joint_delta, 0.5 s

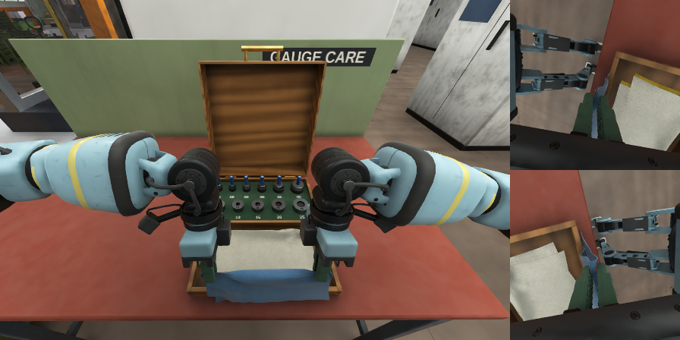R joints 103 37 -82 122 -75 97 -4, 322 -128 124, -34 0 -94, -94 0 34, 8. L joints 115 31 -96 119 -69 85 -3, 321 87 124, -35 -2 -94, 94 2 -35, 8. Torso joints 446. Base. Head 0 41. Camera 175 0 518, 75 0 -66, 0 -100 0

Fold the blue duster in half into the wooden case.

R475490482444459492449497 L477490473446471488451499 T501 B500500500 E501500
